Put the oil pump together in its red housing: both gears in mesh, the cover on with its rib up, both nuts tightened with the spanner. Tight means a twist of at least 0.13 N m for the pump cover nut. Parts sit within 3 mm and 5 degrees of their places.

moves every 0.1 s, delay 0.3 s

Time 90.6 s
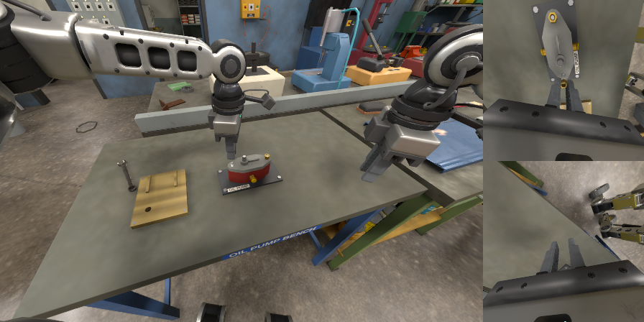C543 R574565304499600500462500407020e626527252 L495571329500600500491500400011e428507304 E507543

R512500493
R504500498
hold
hold
L500506501500496501500
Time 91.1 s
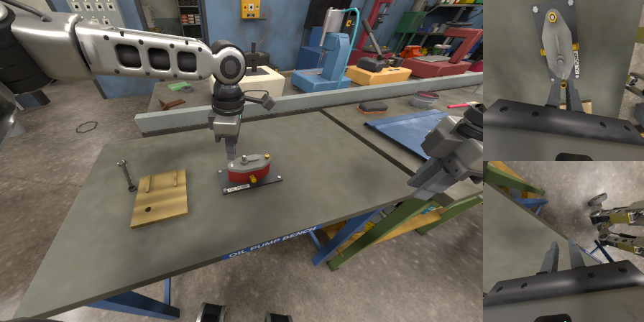C543 R587564295499600500462500407020e630528240 L495571329500600500491500400011e428507304 E507543

L500512501500491501500
L499514500500490500500
L499511500500492500500
L499508500500495500500
L501506500
L500505500
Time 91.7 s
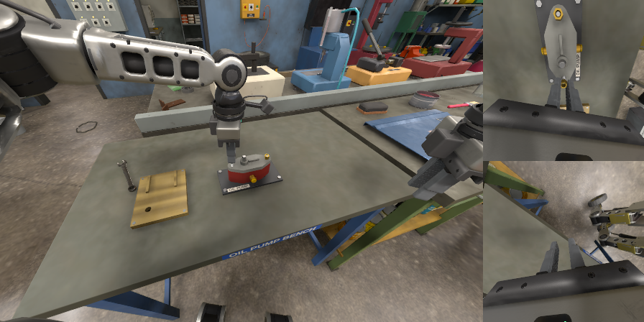C543 R587564295500600500462500407020e630528240 L495575329500600500500500400011e428509304 E507543

L500505500
hold
hold
L500502501500522500500
L500502501500543500500e499504501
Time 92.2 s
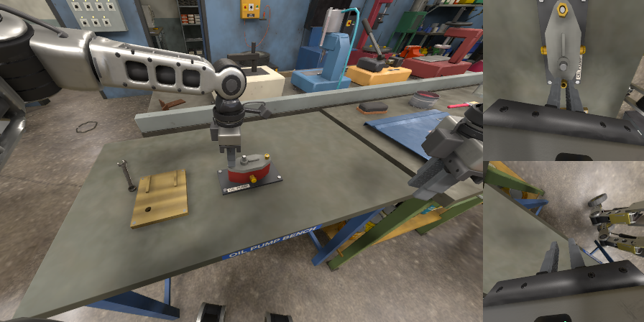C543 R587564295500600500462500407020e630528240 L495579330500600500505500400011e428510305 E507543

L500502501500553500500
L500502501500554500500
L500502501500554500500e498506501
L500502501500554500500
L500502501500554500500
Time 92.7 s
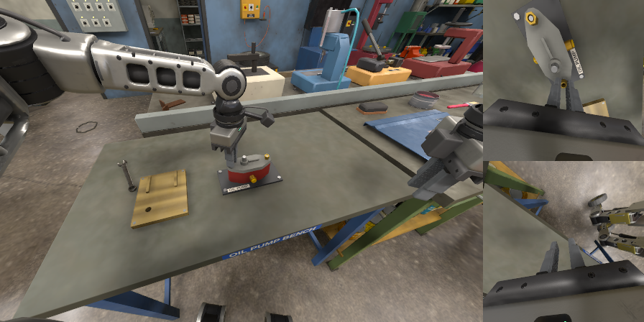C543 R587564295500600500462500407020e630528240 L495579330500600500457500410011e428512306 E507543

L501502501500554500500e499505501
L501502501500554500500
L501502501500554500500
L501502501500554500500
L501502501500554500500e498504500
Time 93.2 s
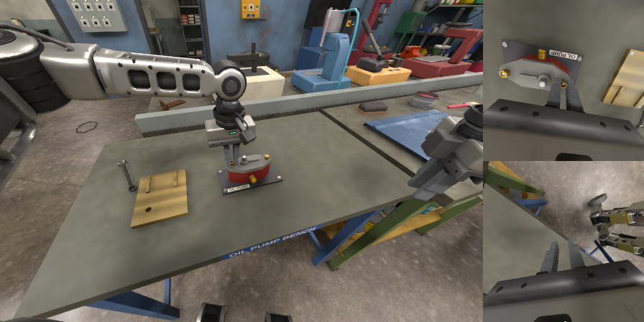C543 R587564295500600500462500407020e630528240 L495579330500600500400500495011e427515306 E507543

L501501501500554500500
L501501500500554500500
L501501500500554500500e501504501
L501501500500554500500
L501501500500554500500
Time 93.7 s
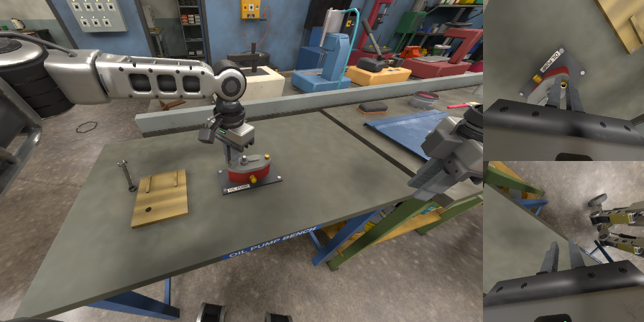C543 R587564295500600500462500407020e630528240 L495579330500600500432500573011e427517306 E507543

L501501500500554500500e501504501
L501501500500554500500
L501501500500554500500
L501501500500554500500e499502500
L501501500500554500500
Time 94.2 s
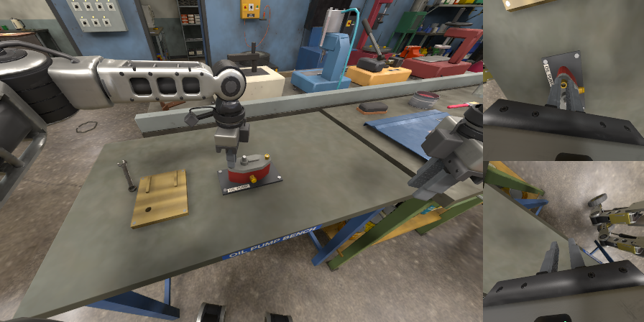C543 R587564295500600500462500407020e630528240 L495579330500600500522500597011e427520307 E507543

L500501500500554500500
L500501500500553500500
L500501500500553500500e499503500
L500501500500553500500
L500501500500553500500
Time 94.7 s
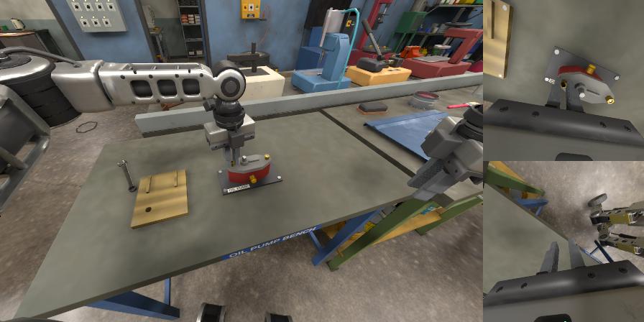C543 R587564295500600500462500407020e630528240 L495579330500600500593500535011e426522307 E507543

L500501500500553500500e500501500
L500501500500554500500
L500501500500550500500
L500501500500532500500
hold
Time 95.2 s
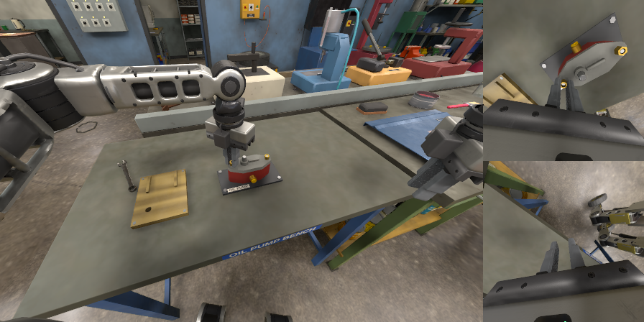C543 R587564295500600500462500407020e630528240 L495579330500600500576500435011e426523307 E507543

hold
hold
L500501500500500500510
L500501500500500500507
hold
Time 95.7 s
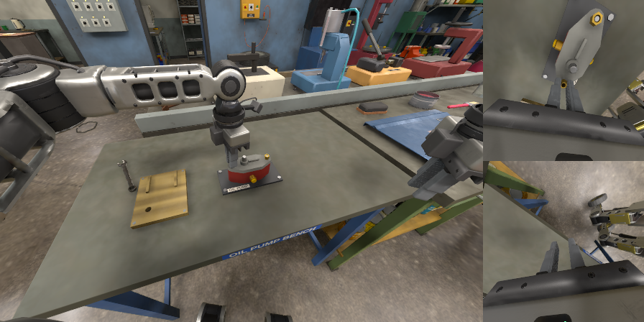C543 R587564295500600500462500407020e630528240 L495579330500600500546500411011e426524307 E507543

hold
L500499500500488500500
L500499500500466500500e501496500
L500500500500451500500
L500500500500446500500
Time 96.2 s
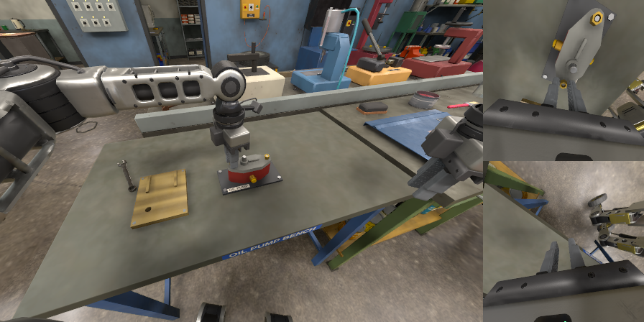C543 R587564295500600500462500407020e630528240 L495579329500600500548500412018e426524307 E507543

L500500500500445500500e501497500
L500500500500445500500
L500500500500445500500e499495499
L500500500500445500500
L500500500500445500500
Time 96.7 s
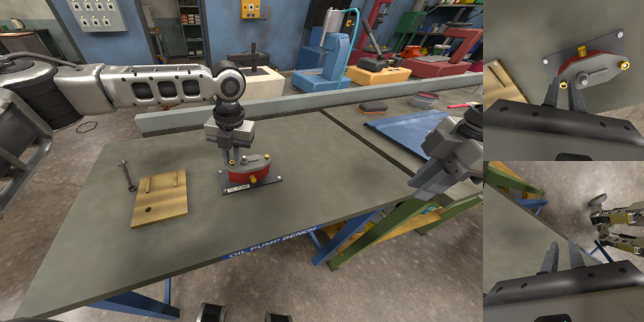C543 R587564295500600500462500407020e630528240 L495579330500600500599500483018e426523307 E507543

L500500500500445500500e501496500
L500500500500445500500
L500500500500445500500
L500500500500445500500e502496500
L500500500500445500500
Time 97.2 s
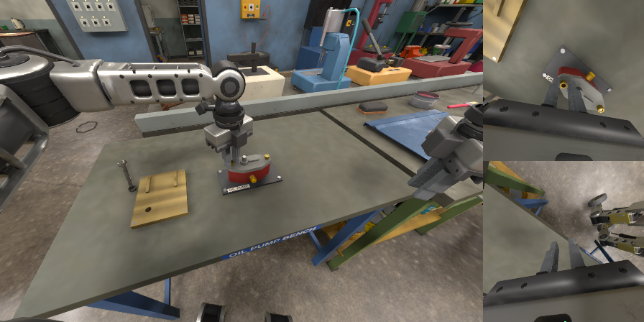C543 R587564295500600500462500407020e630528240 L495579330500600500559500581018e426521307 E507543

L500500500500445500500e500494499
L500501500499445500500
L500500501500445500500
L500500500500445500500e501494499
L500499500500445500500
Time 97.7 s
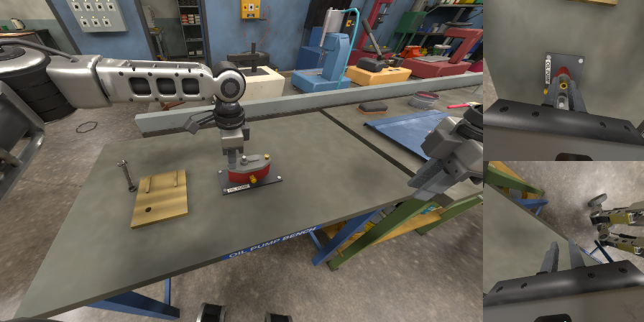C543 R587565295500600500462500407020e630528240 L495580329500600500473500596018e426519306 E507543

L501499500500445500500
L500500500500445500500e500494499
L500500500500445500500
L500500500500445500500
L500501500500445500500
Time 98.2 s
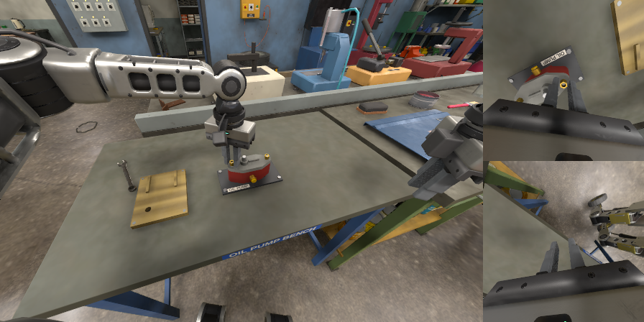C543 R587564295500600500462500407020e630528240 L495579330500600500404500529018e427517306 E507543

L500500500500445500500e502493499
L500500500500445500500
L500499500501457500500
L500500500500479500500
hold
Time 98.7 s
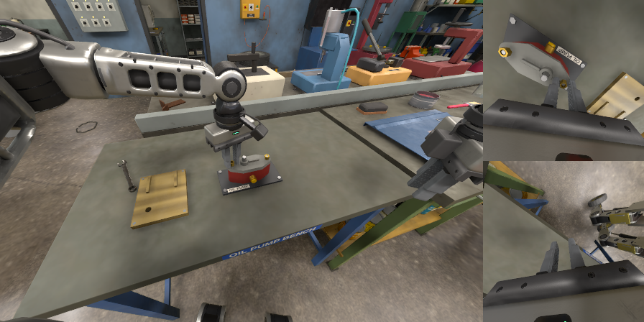C543 R587565295500600500462500407020e630528240 L495579330499600500425500434018e428514306 E507543

hold
L500500500500500500482
hold
hold
hold
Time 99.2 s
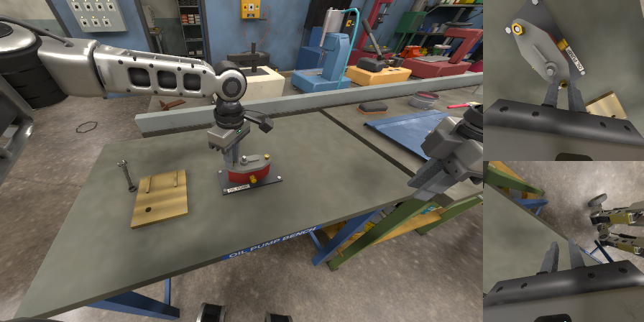C543 R587565295500600500462500407020e630528240 L495579330500600500446500416018e428513306 E507543

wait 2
L500500500500522500500
L500500500500545500500e498503500
L500500500500555499500
L500500500500555500500
L500500500500555500500e500504501
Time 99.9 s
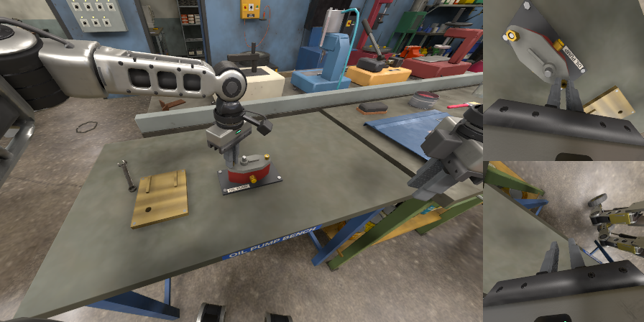C543 R587565295500600500462500407020e630528240 L495579329499600500423500436011e428514306 E507543

L500500500500555500500
L500500500500555500500
L500500500500555500500e500505501
L500500500500556500500
L500500500500556500500
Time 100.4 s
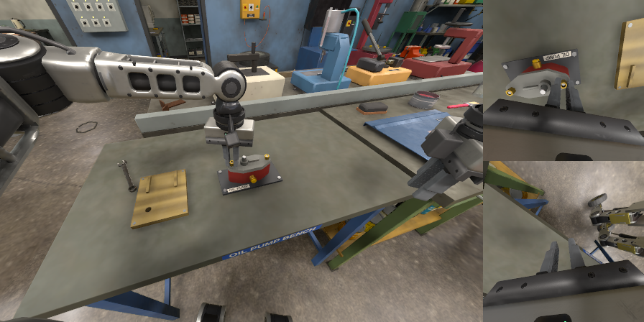C543 R587564295500600500462500407020e630528240 L495579329500600500405500531011e427517306 E507543

L500500500500555500500e499502500
L501500500500555500500
L501500500500555500500
L500500500500555500500
L500500500500555500500e499502500
